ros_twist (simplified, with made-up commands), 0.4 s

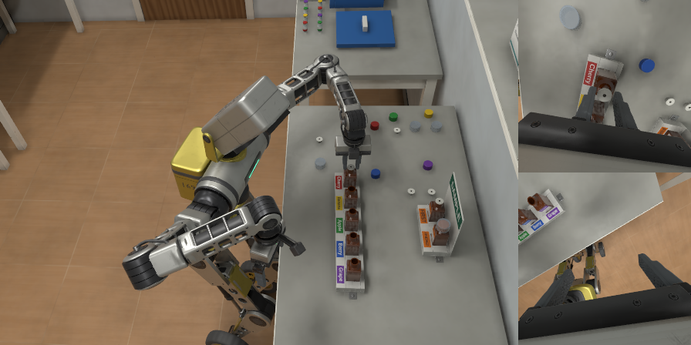R 281 -290 326, 0 0 -100, 0 -100 0, 110. L 345 252 121, 0 0 -100, 94 35 0, 30. Base. Camera 588 -893 1469, -30 58 -76, 92 37 -8

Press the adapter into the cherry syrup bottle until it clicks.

right_twist: {linear: {x: 0.000, y: 0.000, z: 0.000}, angular: {x: 0.00, y: 0.00, z: 0.00}}
right_gripper: {position: 0.110}
left_twist: {linear: {x: 0.002, y: -0.001, z: 0.019}, angular: {x: 0.00, y: 0.00, z: 0.00}}
left_gripper: {position: 0.013}
cmd_vel: {linear: {x: 0.000, y: 0.000}, angular: {z: 0.000}}
